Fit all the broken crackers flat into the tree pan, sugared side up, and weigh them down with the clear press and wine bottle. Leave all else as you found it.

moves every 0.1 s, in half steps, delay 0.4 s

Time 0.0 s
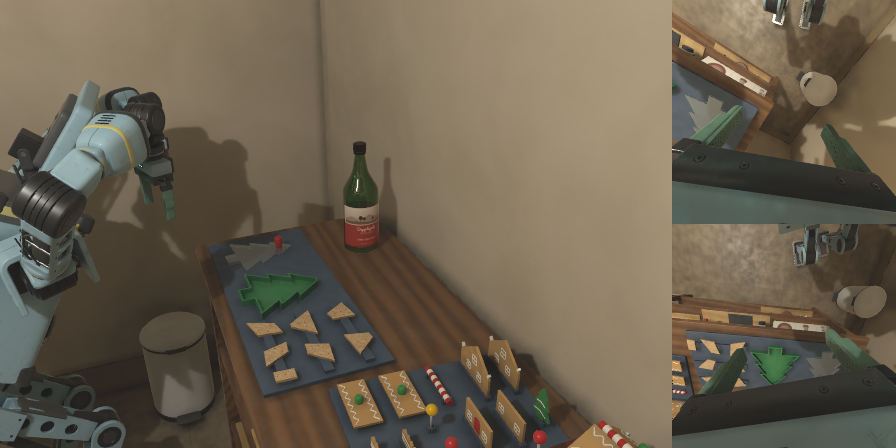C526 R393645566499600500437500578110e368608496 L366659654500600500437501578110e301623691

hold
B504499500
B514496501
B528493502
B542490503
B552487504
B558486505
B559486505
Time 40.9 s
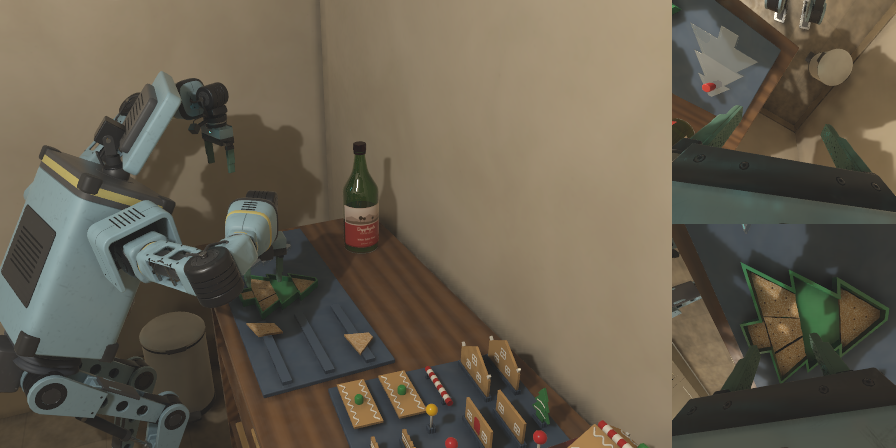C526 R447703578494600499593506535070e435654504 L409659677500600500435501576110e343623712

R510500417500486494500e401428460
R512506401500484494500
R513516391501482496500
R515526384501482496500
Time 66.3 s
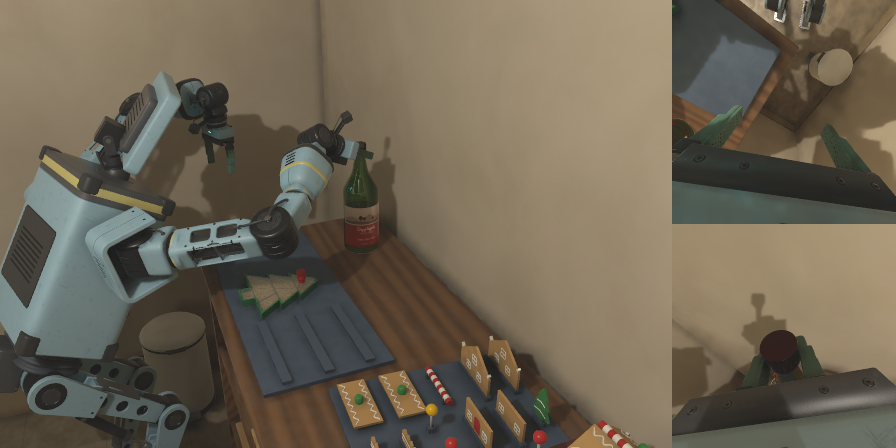C526 R518645657563543565572500431035e461656556 L409659677500600500435500576110e343623712

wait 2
R499496501
R499488501
R497470500
R494448497
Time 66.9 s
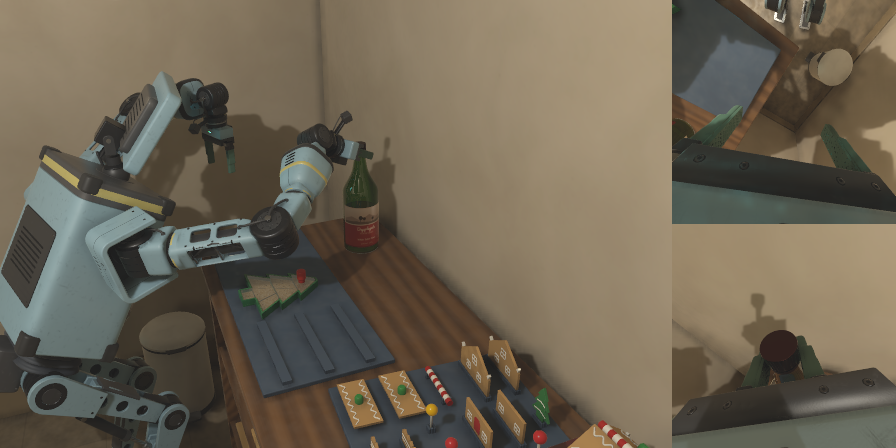C526 R518645657563542565572500431034e461656555 L409659677500600500435500576110e343623712

R484418487
R473404476
R465412465
R458432455
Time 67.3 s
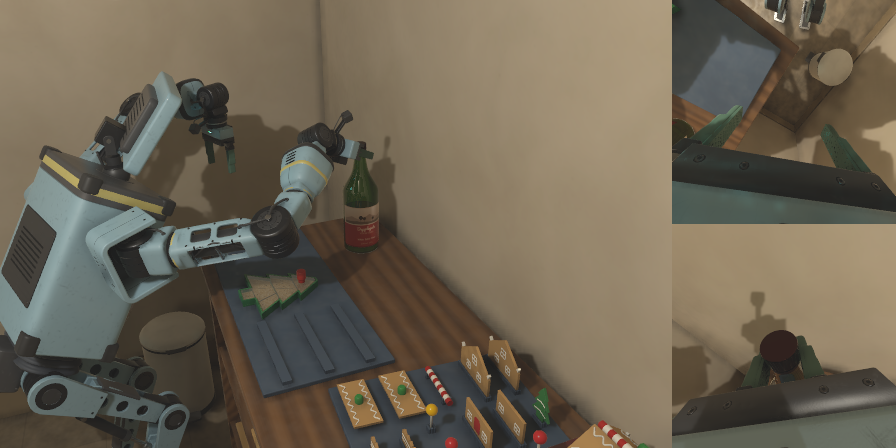C526 R518645657563544565572500431034e461655556 L409659677500600500435500576110e343623712

R449458443500498500500
R441472435
R430482423503498500500e485506419
R421490415503496500500e479508411
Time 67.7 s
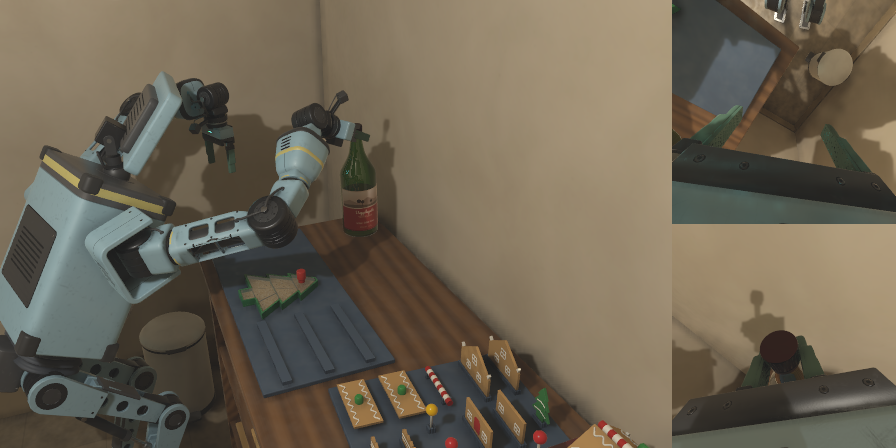C526 R514629653563543565572500431034e459649557 L409659677500600500435500576110e343623712

R411492405
R408492399500496500500
R407492398
R408492399500496500500
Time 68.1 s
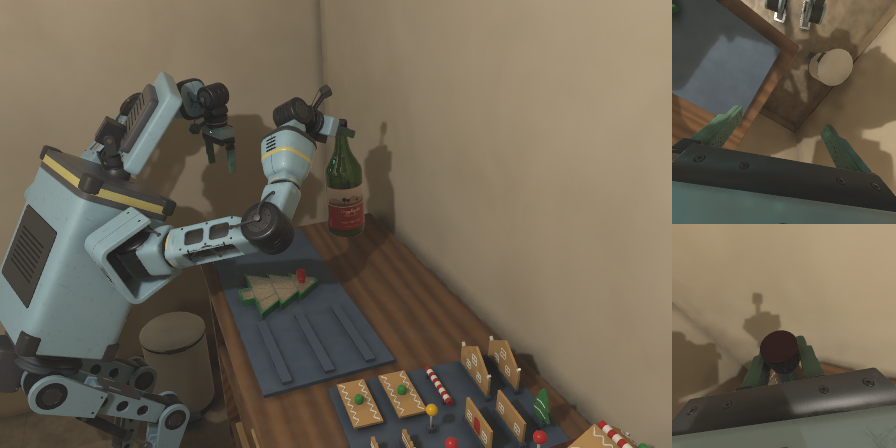C526 R503624640562543566573500432034e457649544 L410659677500600499435500576110e343623712

R410492404
R417492408501496501500
R425492419
R437494430499498501500
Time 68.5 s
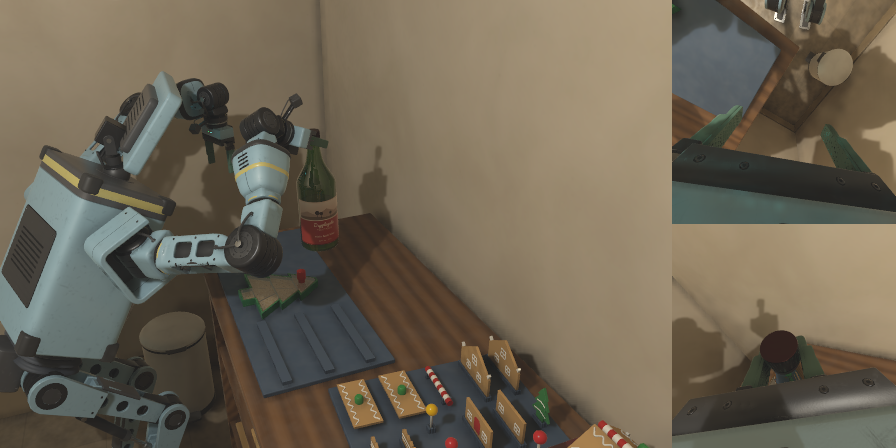C526 R484624619561542568575500433034e451653525 L409659677500600499435501576110e343623712

R448496442499498501500
R456502453
R466514463500498500500
R476526473
